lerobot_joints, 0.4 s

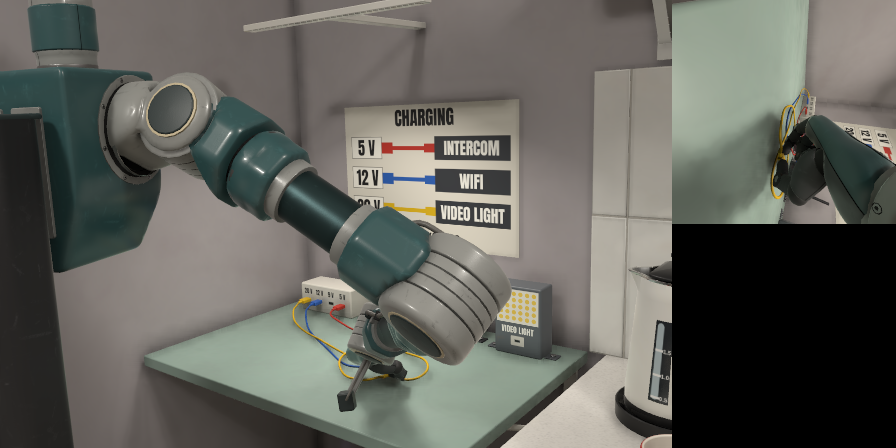R joints -24 60 -17 116 -17 -15 5, 433 -277 13, 70 -32 -64, 45 89 5, 2, tips 18 34 107, 19 57 108, 6 45 64, -10 42 57, -21 41 52. Torso joints 853. Base. Camera -595 -589 455, 92 36 -17, 35 -93 -5
{"j1.pos": -24.4, "j2.pos": 60.2, "j3.pos": -17.3, "j4.pos": 115.6, "j5.pos": -17.2, "j6.pos": -15.0, "j7.pos": 4.9, "grip.pos": 2, "thumb_x.pos": 17.6, "thumb_y.pos": 33.6, "thumb_z.pos": 106.6, "index_x.pos": 19.0, "index_y.pos": 56.7, "index_z.pos": 108.5, "middle_x.pos": 6.5, "middle_y.pos": 44.8, "middle_z.pos": 64.3, "ring_x.pos": -9.8, "ring_y.pos": 42.1, "ring_z.pos": 57.4, "little_x.pos": -21.3, "little_y.pos": 40.9, "little_z.pos": 52.2, "t1.pos": 853.3, "forward.pos": 0.0, "left.pos": 0.0, "turn_left.pos": 0.0}

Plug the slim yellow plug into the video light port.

{"j1.pos": -23.9, "j2.pos": 59.1, "j3.pos": -17.8, "j4.pos": 114.4, "j5.pos": -17.7, "j6.pos": -14.3, "j7.pos": 4.5, "grip.pos": 0, "thumb_x.pos": 17.7, "thumb_y.pos": 36.6, "thumb_z.pos": 104.6, "index_x.pos": 19.6, "index_y.pos": 52.6, "index_z.pos": 106.4, "middle_x.pos": 6.5, "middle_y.pos": 44.8, "middle_z.pos": 64.4, "ring_x.pos": -9.9, "ring_y.pos": 43.0, "ring_z.pos": 57.3, "little_x.pos": -20.9, "little_y.pos": 40.8, "little_z.pos": 52.2, "t1.pos": 853.3, "forward.pos": 0.0, "left.pos": 0.0, "turn_left.pos": 0.0}
